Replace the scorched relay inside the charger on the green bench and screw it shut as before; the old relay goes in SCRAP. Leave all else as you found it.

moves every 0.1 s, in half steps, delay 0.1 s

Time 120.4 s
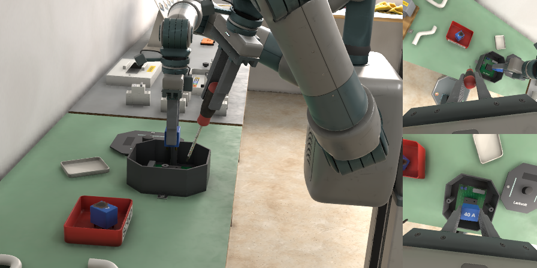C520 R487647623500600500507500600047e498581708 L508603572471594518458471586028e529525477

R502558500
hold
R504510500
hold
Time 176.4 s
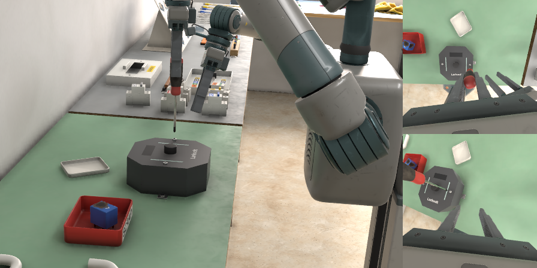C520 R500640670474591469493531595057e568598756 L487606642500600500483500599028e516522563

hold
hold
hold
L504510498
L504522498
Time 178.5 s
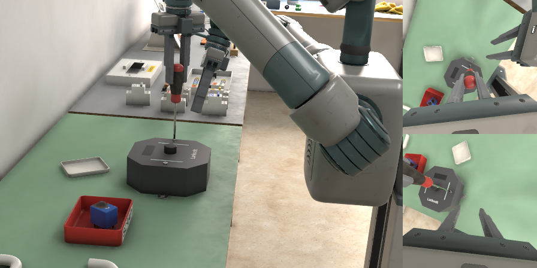C520 R500640670474591469493531595057e568598756 L487612643500600500597500524028e499536559

L504506500500654500500
L504506498500654500500
L502506498502654500500e456560498
L502506496502654498500
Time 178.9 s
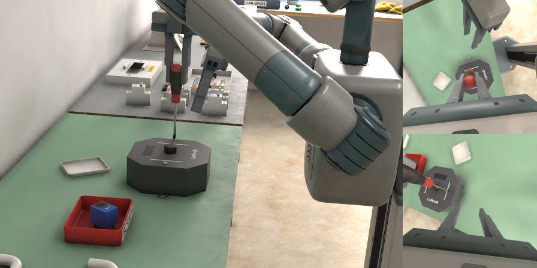C520 R500640670474591469493531595057e568598756 L487612643499600500588500453028e492545558

L502506496502654498500
L504506496500654500500
L504506496500654500500e468556505
L504506496500654500500
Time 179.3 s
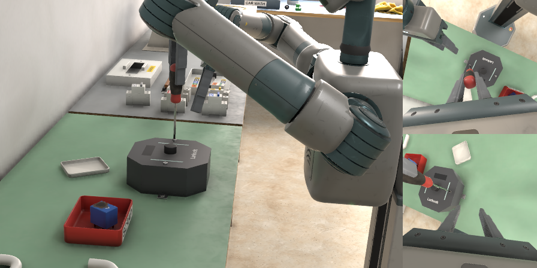C520 R500640670474591469493531595057e568598756 L488612643500600500524500403028e486553558

L502504496500654500500
L502504496500654498500e477552508
L500504496500654498500
L500502496500654498500
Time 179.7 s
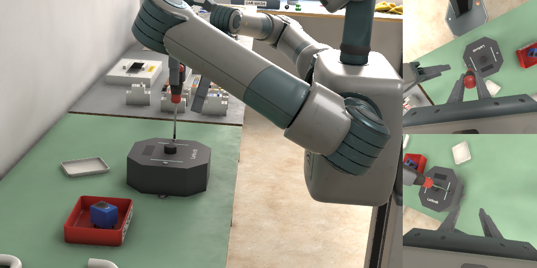C520 R500640670474591469493531595057e568598756 L488612643500600500444500417028e483560559

L502500496502646500500
L502490496502606500500
L502482498502554500500e502496502
L504480498500478500500e520454496
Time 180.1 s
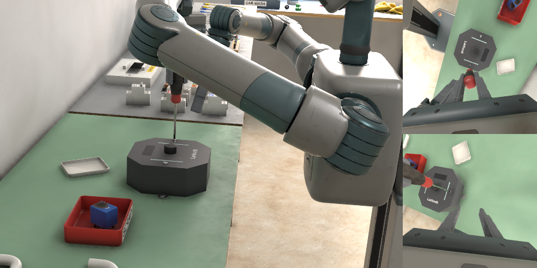C520 R500640670474591469493531595057e568598756 L487611643500600500406500467028e481565560

L504482498500416500500e527436491
L504490498500374500500e527438493
L502494500500356500500e525450493
L500498500500350500500
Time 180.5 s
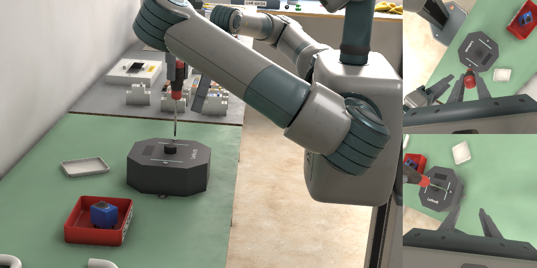C520 R500640670474591469493531595057e568598756 L488609643500600500436500423028e485555559

L500498500500348500500
L502498500502348500500e528452499
L502498500502348500500
L502498498502352500500e522464502
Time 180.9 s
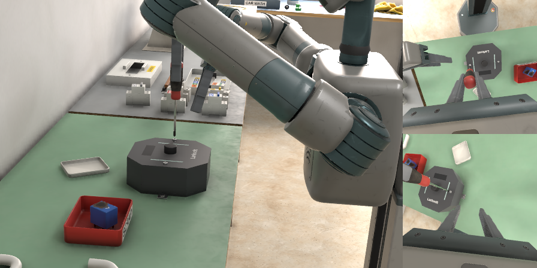C520 R500640670474591469493531595057e568598756 L487610643500600500514500401028e489548558

L500498498500356500500
L500498498500356500500
L500500500500352500500
L502498498500350500500e541452510
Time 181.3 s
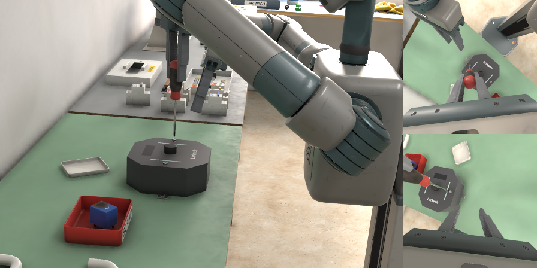C520 R500640670474591469493531595057e568598756 L487610643500600500581500441028e493542558

L502498498500348500500
L500498496500348500500
L500498496500348500500e552450517
L500500496500348502500
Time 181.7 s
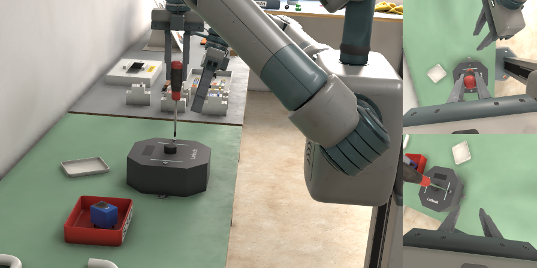C520 R500640670474591469493531595057e568598756 L487610643501600500598499520028e501534559

L500498496500348502500
L502498496500348502500
L502498496500348500500e563458530
L502500496500348500500
